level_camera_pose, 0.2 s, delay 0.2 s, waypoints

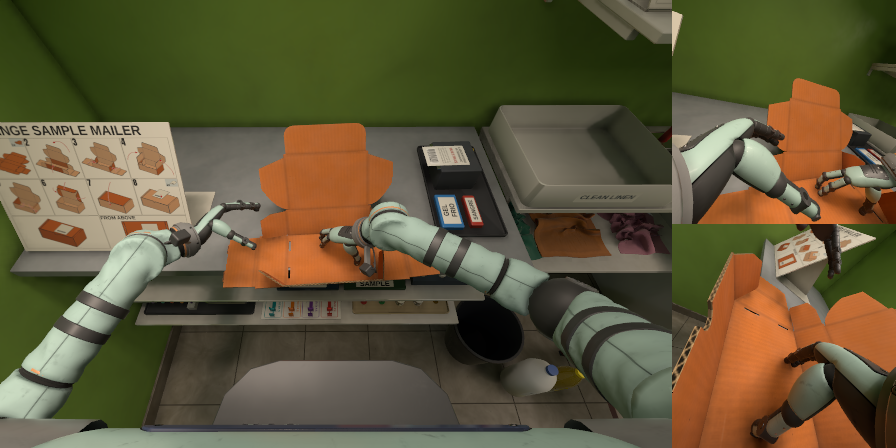R 11 633 358, -1 100 1, -84 -1 54, 81, tips 13 -6 103, 18 89 104, 3 96 104. L -170 509 354, 89 45 7, 8 0 -100, 81, tips 13 10 103, 18 -88 105, 4 -90 105. Base. Head 0 54. Camera 1526, 0 82 57, 100 0 0
R503658339499600501416499554081t500500500i500500500m500500500 L457627339589545507508500400081t500500500i500500500m500500500 B500500500 E500500

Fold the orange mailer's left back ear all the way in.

R503661339500600500416500554071t505500500i500500501m500492502 L451627336587549506507500400081t500500501i500499500 E501500
